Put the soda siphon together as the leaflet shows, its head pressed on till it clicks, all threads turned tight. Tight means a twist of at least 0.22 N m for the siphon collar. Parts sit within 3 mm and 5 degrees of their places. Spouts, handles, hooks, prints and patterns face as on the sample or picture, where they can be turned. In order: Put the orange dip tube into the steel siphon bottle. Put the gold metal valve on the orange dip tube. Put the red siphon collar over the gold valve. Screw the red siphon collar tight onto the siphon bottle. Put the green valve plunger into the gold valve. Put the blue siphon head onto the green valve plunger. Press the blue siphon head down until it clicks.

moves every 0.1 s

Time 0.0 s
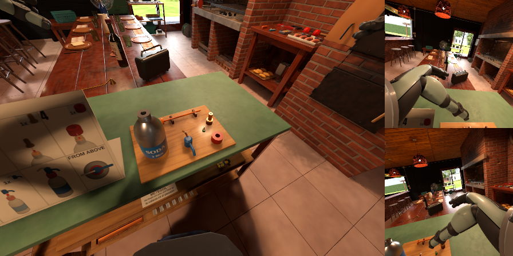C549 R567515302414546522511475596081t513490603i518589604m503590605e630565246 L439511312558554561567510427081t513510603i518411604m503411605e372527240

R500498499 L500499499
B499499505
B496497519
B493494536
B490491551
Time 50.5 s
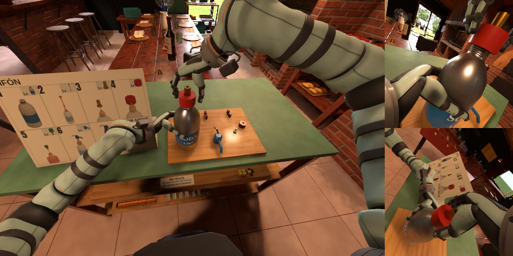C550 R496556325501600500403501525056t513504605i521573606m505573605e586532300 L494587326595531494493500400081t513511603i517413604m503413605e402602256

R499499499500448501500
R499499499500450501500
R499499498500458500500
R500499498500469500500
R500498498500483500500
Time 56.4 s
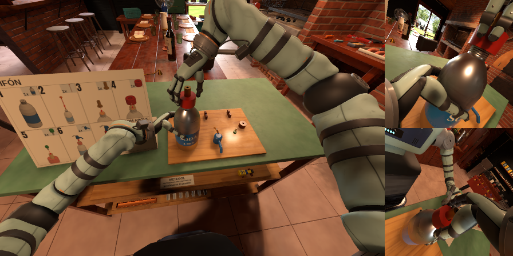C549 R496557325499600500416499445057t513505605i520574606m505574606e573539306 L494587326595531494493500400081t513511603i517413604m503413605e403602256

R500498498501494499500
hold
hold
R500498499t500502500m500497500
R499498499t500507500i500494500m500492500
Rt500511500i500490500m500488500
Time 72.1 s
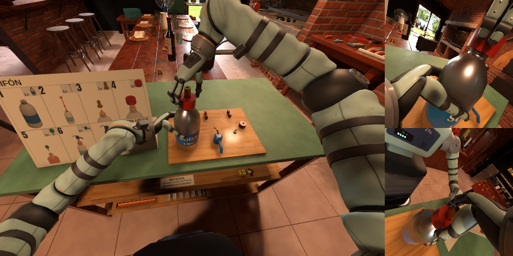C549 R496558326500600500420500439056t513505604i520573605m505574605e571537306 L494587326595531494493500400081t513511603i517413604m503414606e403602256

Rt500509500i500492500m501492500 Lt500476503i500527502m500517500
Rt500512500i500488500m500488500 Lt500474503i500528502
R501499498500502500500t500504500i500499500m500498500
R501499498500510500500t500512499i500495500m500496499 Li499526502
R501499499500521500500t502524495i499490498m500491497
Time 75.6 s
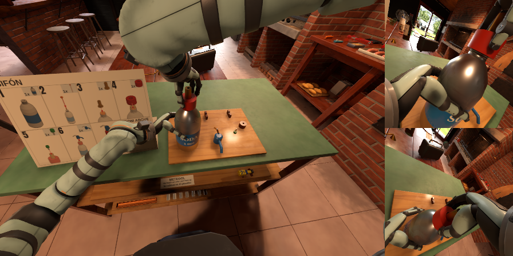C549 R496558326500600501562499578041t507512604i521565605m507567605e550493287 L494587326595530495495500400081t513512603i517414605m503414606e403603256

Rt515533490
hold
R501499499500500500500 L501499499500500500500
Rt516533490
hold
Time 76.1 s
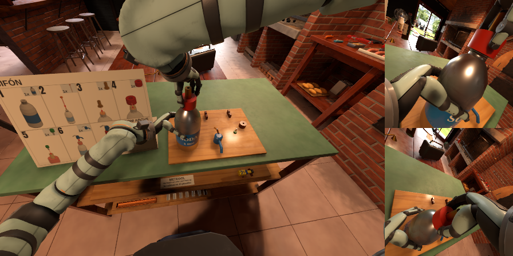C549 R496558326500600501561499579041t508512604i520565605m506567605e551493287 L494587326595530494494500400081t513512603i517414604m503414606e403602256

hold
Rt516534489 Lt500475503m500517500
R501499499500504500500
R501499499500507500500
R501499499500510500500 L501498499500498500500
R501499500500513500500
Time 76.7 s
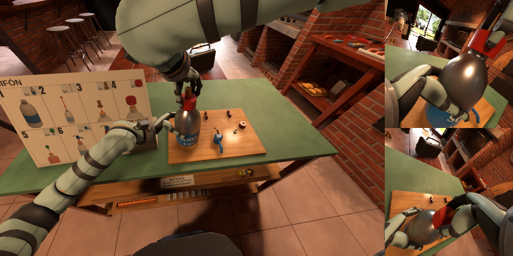C549 R496558326500600500566500575041t511512604i520565605m506567605e549493286 L494587326595530494494500400081t512512602i517414605m503414606e403602256

R501499499500514500500t515533489i497484496m498484495
R501499499501512500500
R501499499501509500500 L500499499
L500499499500497500500
R501499499500498500500 L501498499500500500500
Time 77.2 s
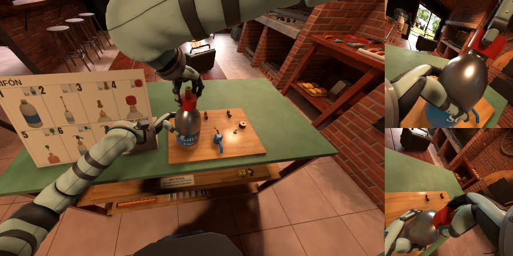C549 R496558326500600501577499564041t511512604i520565605m506568605e544492284 L494587326595530494494500400081t512512602i518414605m504414606e403602256

Rt516534489i497485497m498483495 Lt502475503
hold
hold
R501498499
R501498499500504500500t514536487i497483496m499482495 Lt503472503i499528502m500518500
R501498499500507500500t514537487 Lt503471503i499529501
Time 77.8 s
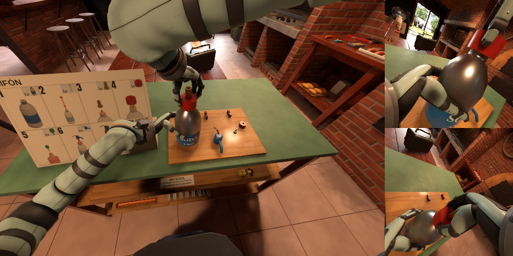C549 R496558326500600501575499566041t512512604i520565605m505567605e545492285 L494587326595530492491500400081t512512602i517414605m503414606e403601256

R501498499500510500500
R501499499501513500500 L500498499500497500500
R501499499501514500500t515537486m499481494
R501498499500510500500
R501499498500506500500t504531488i498483496m499479493
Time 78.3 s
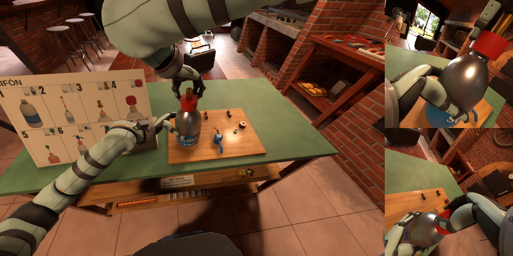C549 R496558326501600501585499553018t529530600i518559604m504564604e540491283 L494587325595530493492500400081t511513602i518416605m504415606e403602256

R501499498500504500500t488516495i500487497m500483496
R501499497499504500500t486498504i501494499m501490498 L502500502499498501500t506470503i498526501
R500500497499503500500t487487508i502499501m501495500e493500497
R500501497500502501500t489484508i501503502m501496500 Lt508470504m499516500
Rt489486507i501501501m500494500 Lt503463503i499526501m499514499
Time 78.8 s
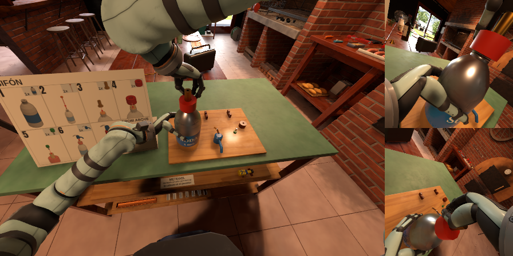C549 R496557327500600501588499547000t524544596i519552604m505558605e538491282 L494587325595530495494502400081t510514602i518417605m505416606e403603256

Rt489486507
R500502496t489486506
Rt490486506m500496499
Rt490485505m500497499
Ri500501501
hold
Rm500498500
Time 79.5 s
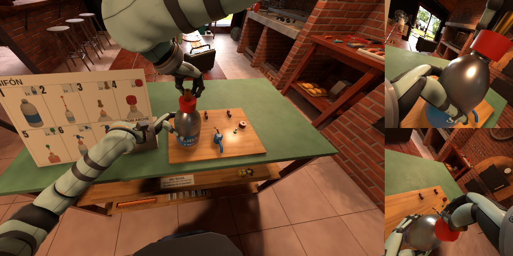C549 R496557327500600501589499546001t523541599i520553605m505556605e538491282 L494586325595530495494501400081t509514602i519417605m505416606e403603256

R502499500500500500500t490485506
hold
Rt491488504i500499500m500497499
Rt491490503i500498500
hold
Rt492490503m500498500
Rt491486503i500504500m500502500
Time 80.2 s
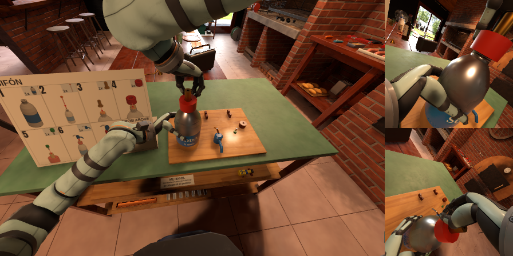C549 R497557328500600502589499546003t522537601i520551605m505554605e538490282 L494586325595530495494501400081t509514602i519417605m505416606e403602256

Rt491476504i501514501m500511501
Rt491469504i500520500m500518500
Rt490467503i500517499m500516499
Rt488465501i500510499
Rt486464499
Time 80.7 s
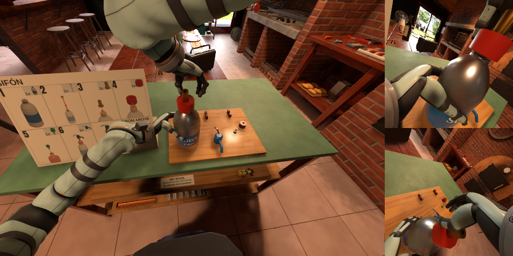C549 R497556328500600502589499545031t522527603i520571605m506571605e539491282 L494586325595530495494501400081t508514601i520417605m505416606e403603256

Rt484462497
Rt482462495
Rt480464493
Rt480467492
R497506493499496499500t480471492
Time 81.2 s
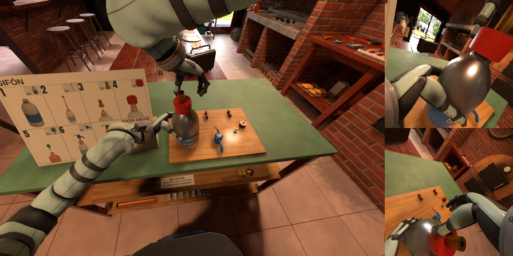C549 R497557328499600501589500545063t513497604i520573605m506573605e539491283 L494586326595530496495502400081t508513602i520417605m505415605e403603256

R498505494500494499500t488491495 Lt504464503i497527501
R499501494500491499500t503514504 Lt498466502
R500498494500487499500t508519506 Lt495466502i500529501m501515500
R501498496500479500500t508516504
R502500498499472500500 Lt496466502
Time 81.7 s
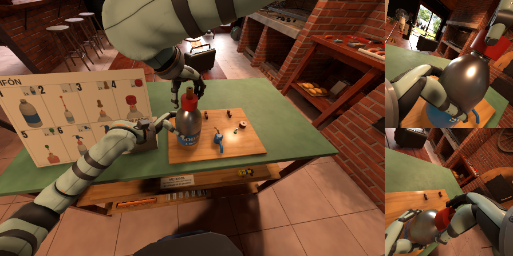C549 R496558325501600501577499564059t509502604i520573605m506573605e543490283 L494587326595530494494499400081t510512602i518415605m504415605e404602256

R502500499499465500500t504503500
R501500499499459500500e544517519 Lt496467502m501516500
R501500499500457501500
R502499499500458501500 Lt495467501
R502499498500464500500
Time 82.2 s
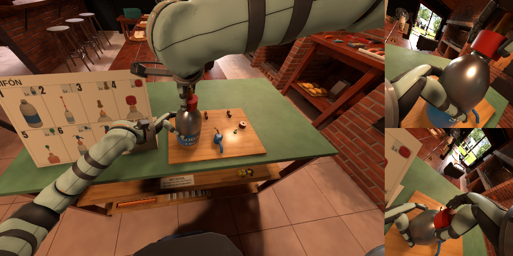C549 R496559325501600500513500599056t513505604i520573605m506573605e565499291 L494587326595530494494499400081t509512602i519415605m504415605e403602256

R501499498500473500500 Lt494467501m501516500
R500499499500485500500
Lt493467501i500529501
R500500499499499500500
hold
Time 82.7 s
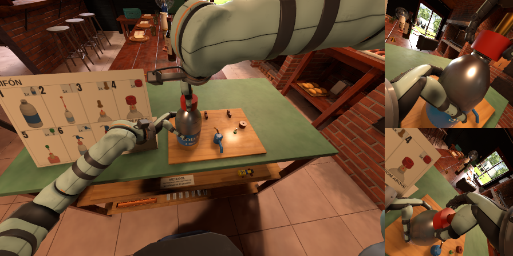C549 R496559325501600501486499599056t513505604i520573605m506573605e573504293 L494587326595531494494498400081t508511602i519415605m505415605e403602256

L501499499t492467501
hold
hold
R502498498t500502500i500494500m500495500 Lt492465500i499531500m501517500
R504499496i500489500m500490500 Lt492464500i499532500
Ri500488500m500488500 Lt491463500
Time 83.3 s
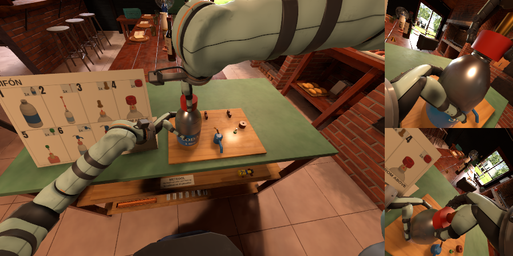C549 R496559324501600500486500599050t513505604i520568605m505569605e574504293 L494587326595530494494498400081t507511602i520416605m505415605e403602256

R502499498500501500500t500513500i499497500m500497500
R501498499500504500500t501527496i499493499m500494498
R500499500500508500500t503540490i498486497m499488496
R500499500500511500500t504539488i498482496m499483494
R500498499500514500500t506540487i498479495m499480494
